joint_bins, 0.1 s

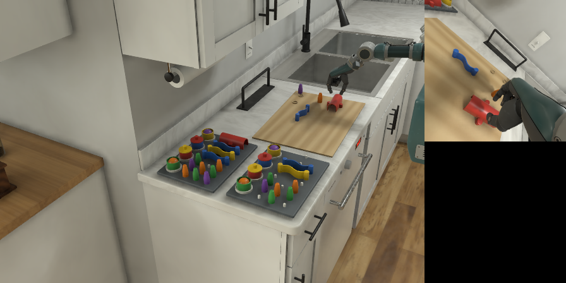R joints 79 89 -85 93 90 -46 -2, 511 -485 85, 1 0 -100, 100 9 1, 17, tips 15 24 124, 15 69 125, 6 43 74, -10 40 66, -22 39 59. Torso joints 736. Base. Camera -31 1332 955, 48 -71 -52, -84 -53 -5

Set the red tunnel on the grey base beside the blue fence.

128 128 128 128 128 128 128 45 128 128 128 128 128 128 128 128 128 128 128 128 128 128 128 128 128 128 128
